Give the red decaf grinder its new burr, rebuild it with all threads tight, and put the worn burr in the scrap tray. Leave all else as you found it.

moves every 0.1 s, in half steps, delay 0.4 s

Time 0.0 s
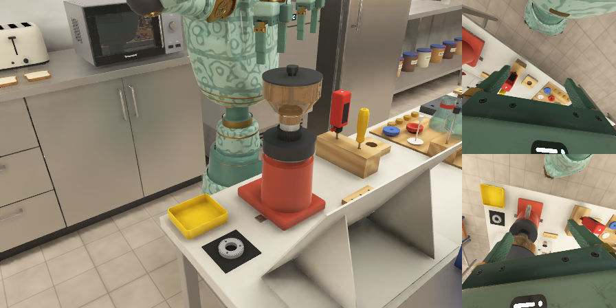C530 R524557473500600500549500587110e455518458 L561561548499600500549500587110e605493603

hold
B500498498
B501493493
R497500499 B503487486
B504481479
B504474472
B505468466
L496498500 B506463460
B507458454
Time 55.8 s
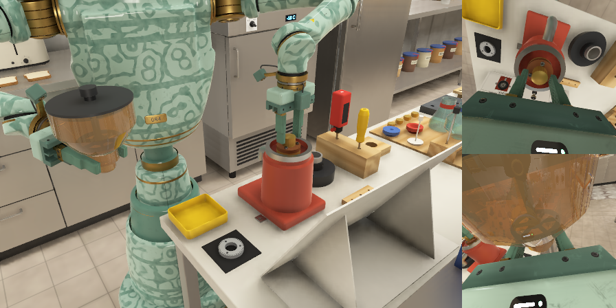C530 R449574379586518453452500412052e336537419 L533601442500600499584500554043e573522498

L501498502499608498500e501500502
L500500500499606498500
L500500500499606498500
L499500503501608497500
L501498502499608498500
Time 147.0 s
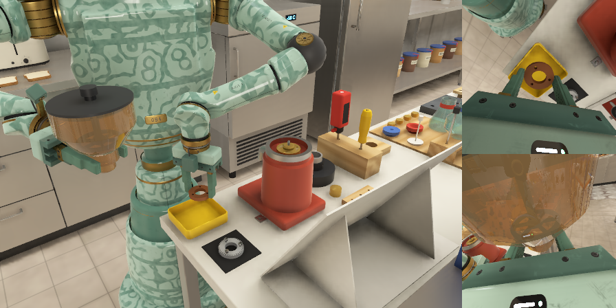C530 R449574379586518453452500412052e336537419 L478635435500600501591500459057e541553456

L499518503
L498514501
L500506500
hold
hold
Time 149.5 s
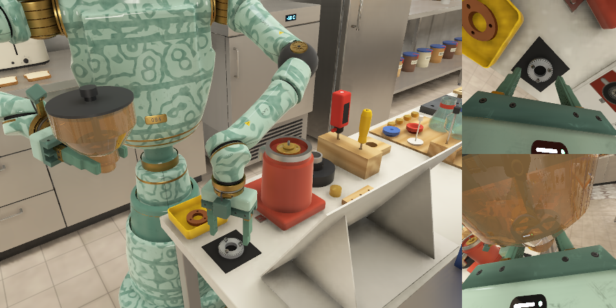C530 R449574379586518453452500412052e336537419 L498643403499600501591501459070e537557455

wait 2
L498510501
L498520501
L500524500
L500522500
L498518501
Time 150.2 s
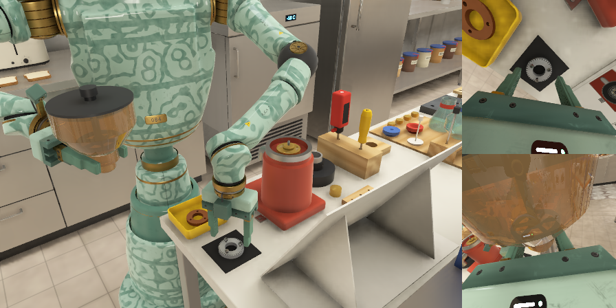C530 R449574379586518453452500412052e336537419 L498643403500600500591500459070e537557455

L499516503
L501510502
hold
hold
L500498500500500500460
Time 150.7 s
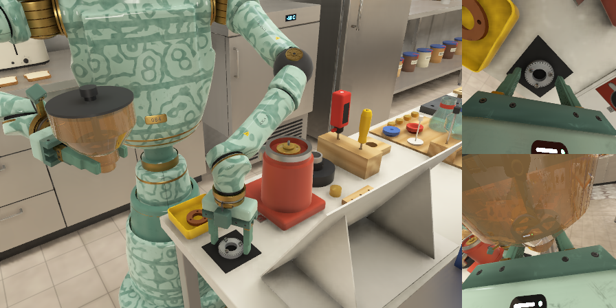C530 R449574379586518453452500412052e336537419 L498649403500600500591501459070e535560455

L500498500500500500460
L500498500500500500460
L500498500500500500490
L500498500500500500490
L499498503500500500490
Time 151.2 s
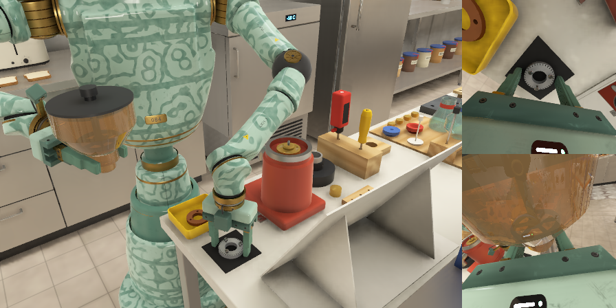C530 R449574379586518453452500412052e336537419 L498650403500600500591500459057e534561455

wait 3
L500498500
hold
hold
L501478502
L501452502
L501426502
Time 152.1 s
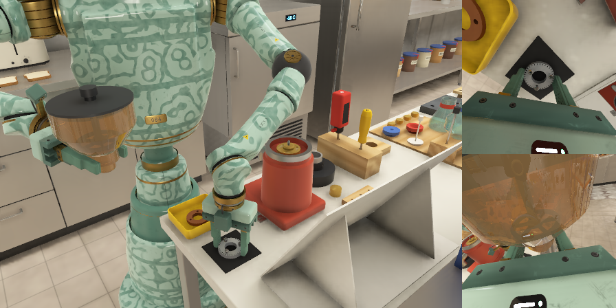C530 R449574379586518453452500412052e336537419 L498650403500600500591501459057e534561455

L500408504
L506400508
L513400516
L525408529
L537418541e549440529
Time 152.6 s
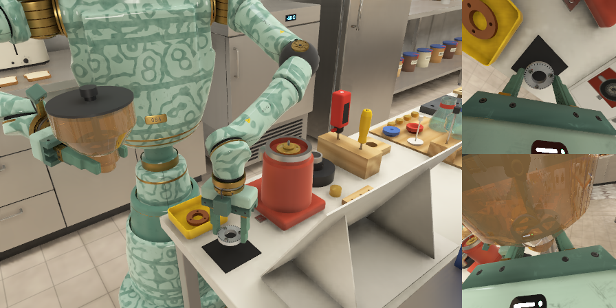C530 R449574379586518453452500412052e336537419 L498638403500600500591500459057e538556455

L546430553e554450542
L554440562502500499500e557460554
L560448566
L560450566
L560452566502498499500
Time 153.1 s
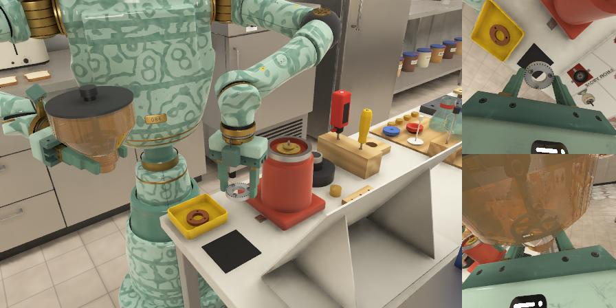C530 R449574379586518453452500412052e336537419 L504613410499600499591500459057e550540460

L561452568
L561452568
L560460566
L551498555
L537534543
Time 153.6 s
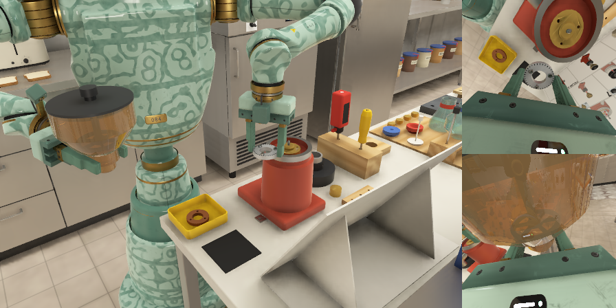C530 R449574379586518453452500412052e336537419 L520599428500600499592500460057e566531479

L521530524
L508510508
hold
hold
hold
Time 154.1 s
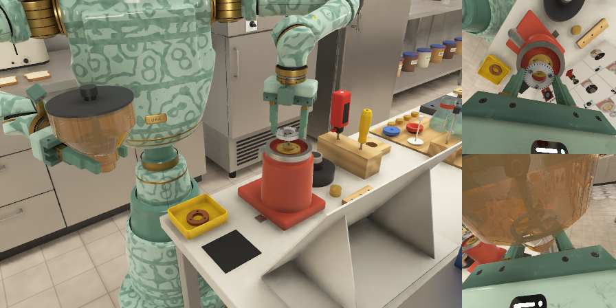C530 R449574379586518453452500412052e336537419 L533598442499600500592501460057e573530499

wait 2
L498508501
L498520501
L500522500
L500516500
L500510500
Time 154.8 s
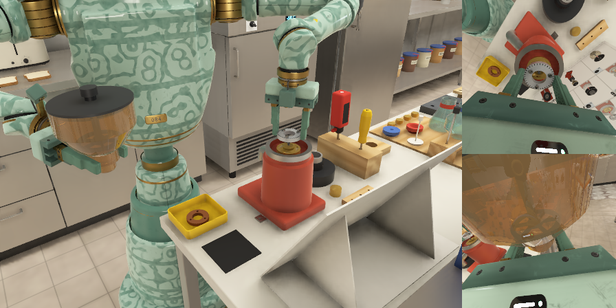C530 R449574379586518453452500412052e336537419 L534598442500600500592500460057e574530501

L498508501
L498508501
L498508501
L500508500
L500506500498500501500
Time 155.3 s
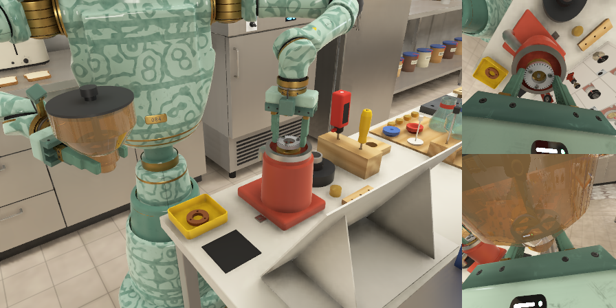C530 R449574379586518453452500412052e336537419 L534603442500600500592500460057e573532500

hold
hold
hold
L498502501499500498510
L498502501499500498506
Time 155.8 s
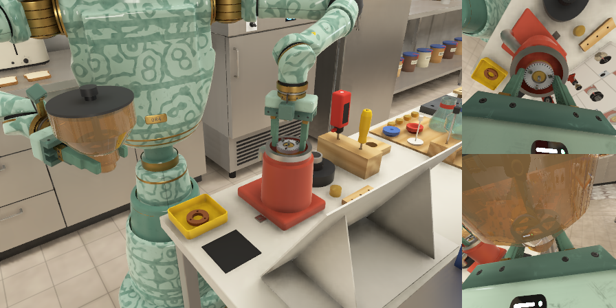C530 R449574379586518453452500412052e336537419 L533606442499600500592501460057e573533500

hold
hold
hold
hold
L501476502500502500500
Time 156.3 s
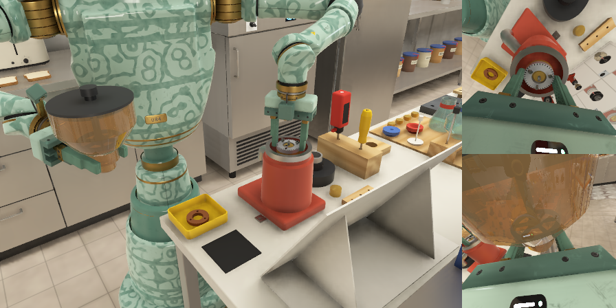C530 R449574379586518453452500412052e336537419 L533606442500600500592500460057e573533499

L502434504500508500500
L506410510500514500505
L515406522500518500500
L528422541500520500500
L545450561502518499500
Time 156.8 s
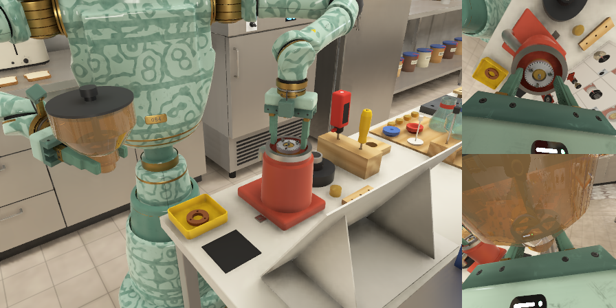C530 R449574379586518453452500412052e336537419 L533602442500600500591500458063e573533500

L555478575502518499500
L559498580502516499500
L560508581502514499500
L562512581500514500500
L562514581500514500500
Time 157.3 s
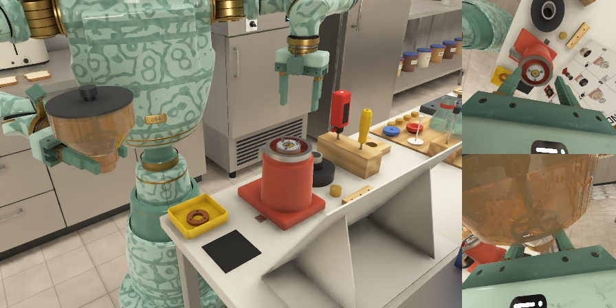C530 R449574379586518453452500412052e336537419 L541583453500600499583500444068e575527513

L560514581501514497500e466520596
L560512581501514497500e461524588
L561512579502514499500e458522580
L562514581502514499500e456520570
L562514581501514497500e450528562
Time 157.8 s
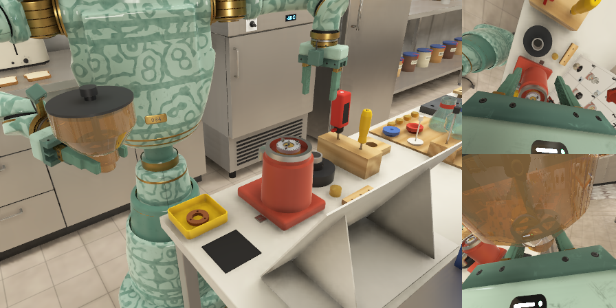C530 R449574379586518453452500412052e336537419 L558585475499600499574500433068e571530543

L561512579499514498500
L561512579499512498500
L546510563502510499500
L520504528
L504500505
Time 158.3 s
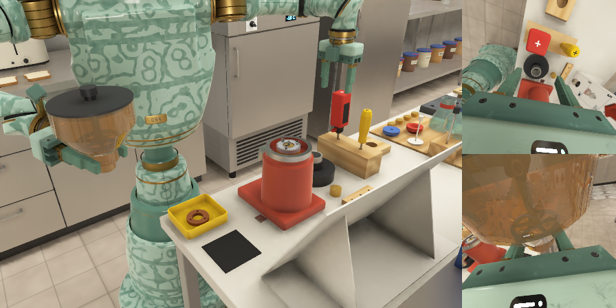C530 R449574379586518453452500412052e336537419 L574589497500600499564500423068e558537565

hold
hold
hold
hold
hold
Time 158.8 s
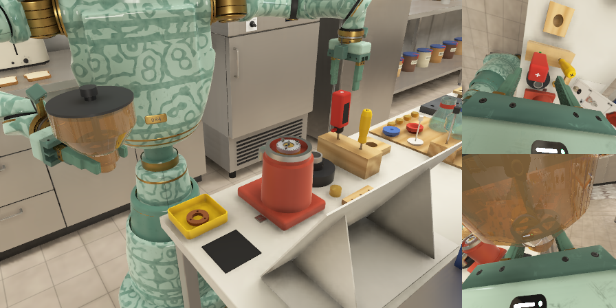C530 R449574379586518453452500412052e336537419 L582590507499600500560500420068e551540572

L498530501499510498500e494524500
L499562503499516498500e490542498
L500572500500512500500e490542498
L500570500e492534497
L500560500e493526499
L500542500e494518500
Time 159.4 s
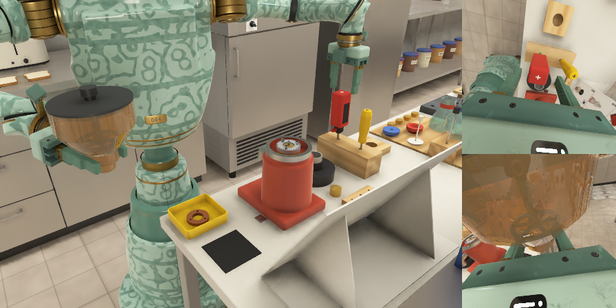C530 R449575379586518453452500412052e336537419 L581595507500600500556500417068e551542572

L500520500e496512500
L501506502
hold
L498498501499500498460
L498498501499500498460
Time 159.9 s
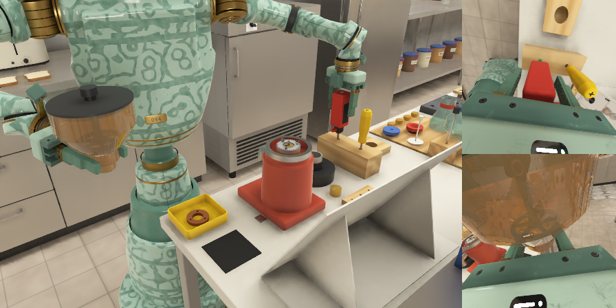C530 R449574379586518453452500412052e336537419 L581611507499600500553501415068e549551571

L500500500500500500460
L501500502501500502490
L499500503500500500490
L498500501500500500490
hold
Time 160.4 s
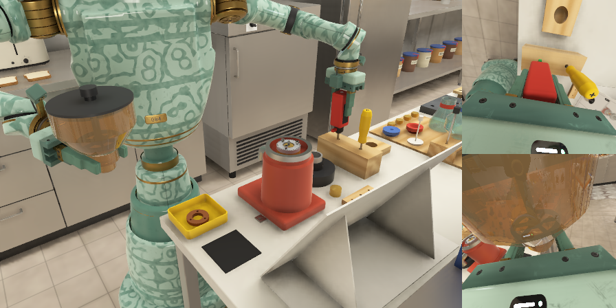C530 R449574379586518453452500412052e336537419 L581611507500600500553500415044e549552571

hold
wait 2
L499484503
L499464503
L498432501e507470506
L498406501e512460502
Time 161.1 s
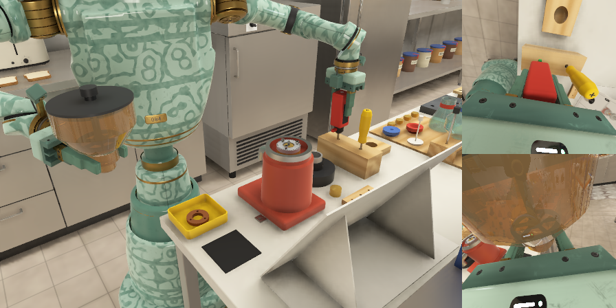C530 R449574379586518453452500412052e336537419 L581611507500600500553500415044e549551571

L495394498e513454501
L492394490e519448494
Re498500501 L480404472501496502500e527446482
L467420451501492502500
L453440433500490500500
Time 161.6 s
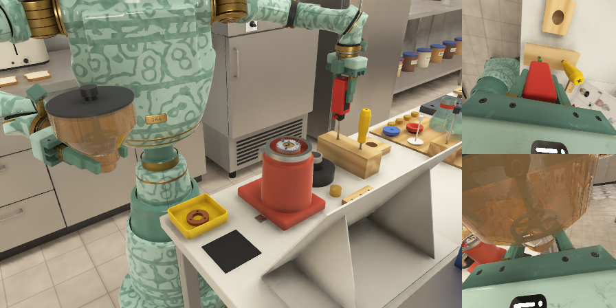C530 R449574379586518453452500412052e336537419 L581598507500600500553500415043e550545572

L446458421500490500500
L442470418501490502500
L441474416499488503500e549484419
L441476414498488501500e547496409
L441476414498488501500
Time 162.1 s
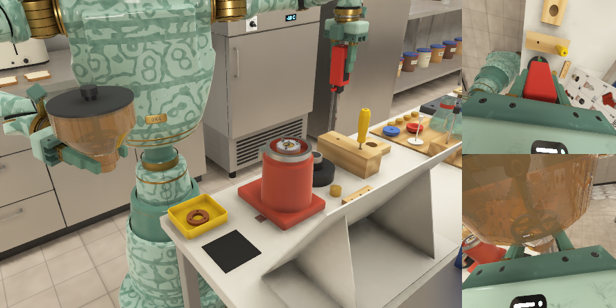C530 R449574379586518453452500412052e336537419 L574574497500600500557500418043e558531566

L440476417500488500500
L441476416500488500500
L441476416498490501500
L441474416498490501500
L441474416498488501500
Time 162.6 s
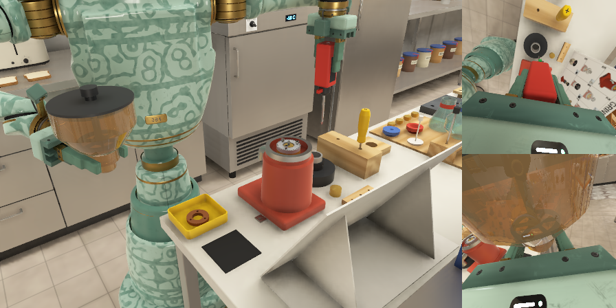C530 R449574379586518453452500412052e336537419 L559568473500600500566500425043e571527542

L446476423500488500500
L466484454e493486440
L488492488498498501500e496488484
L502496504
hold
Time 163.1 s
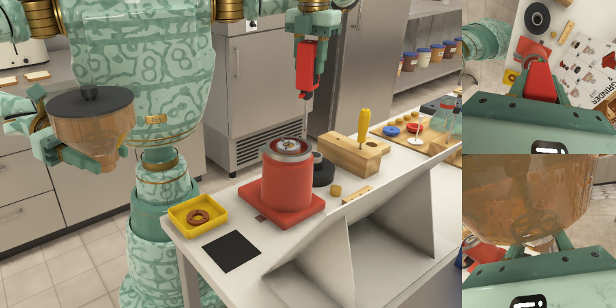C530 R449574379586518453452500412052e336537419 L543562449500600500574500432043e575527510

hold
hold
L498498501
L500498500
L500498500
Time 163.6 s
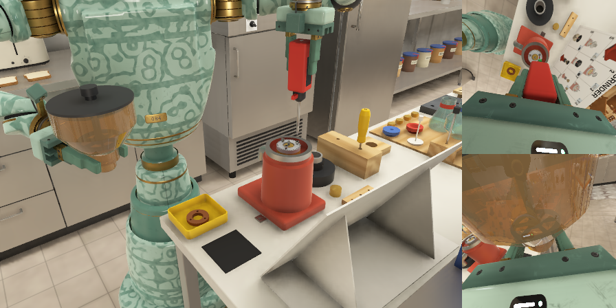C530 R449574379586518453452500412052e336537419 L539560443500600500576500435043e574525502

hold
hold
hold
hold
hold
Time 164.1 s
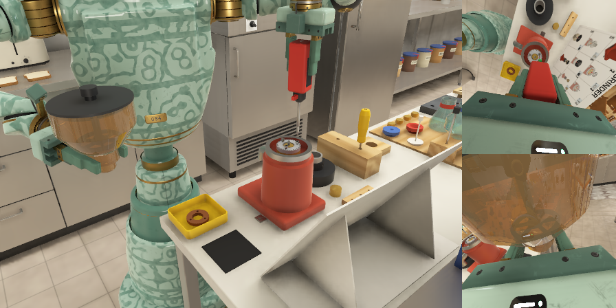C530 R449574379586518453452500412052e336537419 L539560443500600500576500435043e574525502

hold
hold
L500496504
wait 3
L498510501
L501522502
L501522502
L498516501
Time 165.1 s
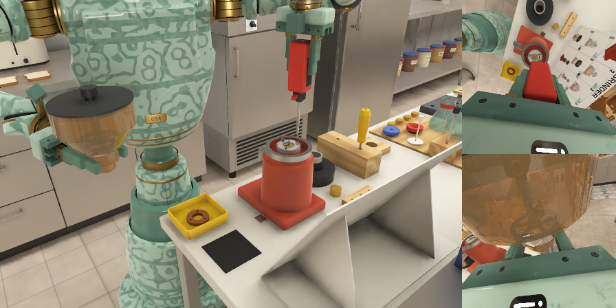C530 R449574379586518453452500412052e336537419 L539560443500600500576500435043e574525502

L498514501
L499516503
hold
hold
hold
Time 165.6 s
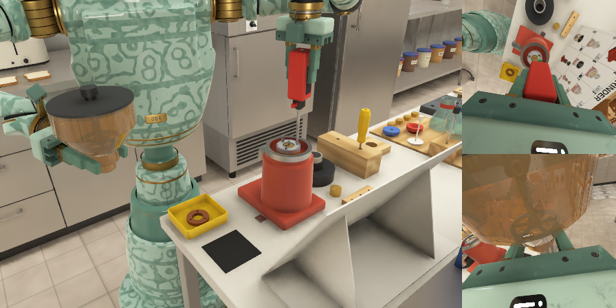C530 R449574379586518453452500412052e336537419 L539565443500600500576500435043e574527503

L500516500
L500518500
hold
hold
L501518502
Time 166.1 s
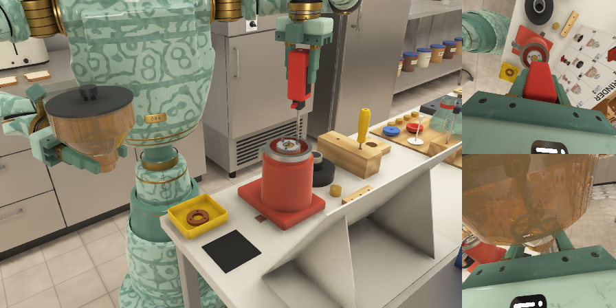C530 R449574379586518453452500412052e336537419 L539565443500600500576499435043e574527503

hold
L501518502
L501516502
hold
hold
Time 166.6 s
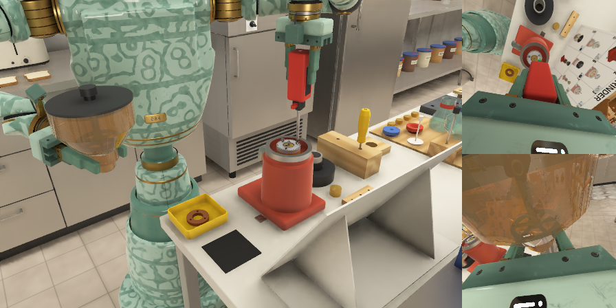C530 R449574379586518453452500412052e336537419 L538565443500600500576499435042e574527503

L501518502
hold
hold
hold
hold
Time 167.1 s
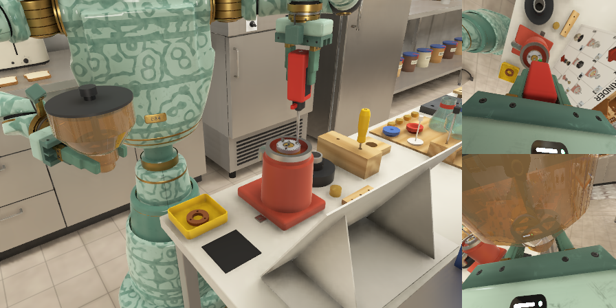C530 R449574379586518453452500412052e336537419 L538566443500600499576499435043e574528503

L501518502
hold
hold
L500518500
hold
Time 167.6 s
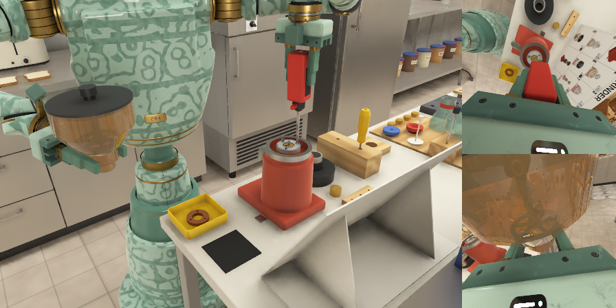C530 R449574379586518453452500412052e336537419 L538566443501600499576499435043e574528503

L501518502
hold
hold
hold
hold
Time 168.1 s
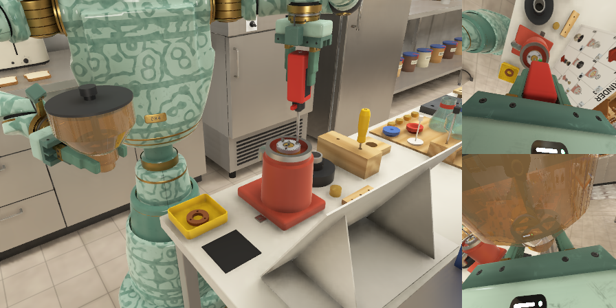C530 R449574379586518453452500412052e336537419 L538566443501600499576499435043e574528503

hold
hold
hold
L500506500503500501500
L501496502503494501500
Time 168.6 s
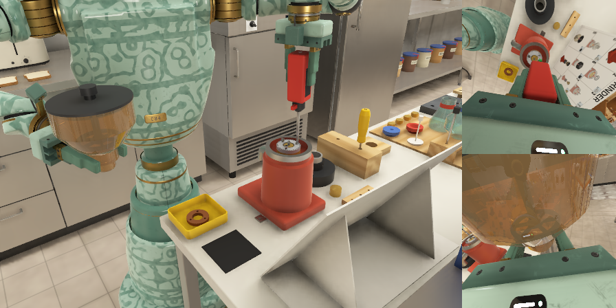C530 R449574380586518453452500412052e336537419 L538566443500600499577499436043e574528504

L501486502501498502500
L496476502500504500500
L479474491500506500500
L464482476500506500500
L466492475
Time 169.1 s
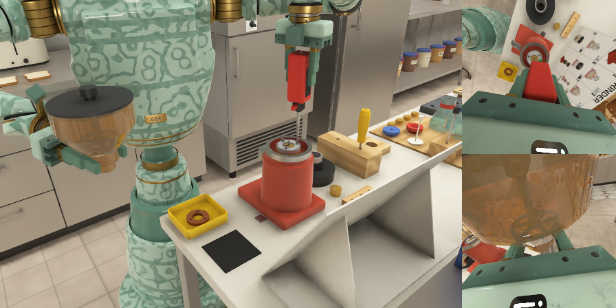C530 R449574379586518453452500412052e336537419 L539566443500600500578500438043e574527503

L475500482
L486504493
L496506500
L501508502
L500512500
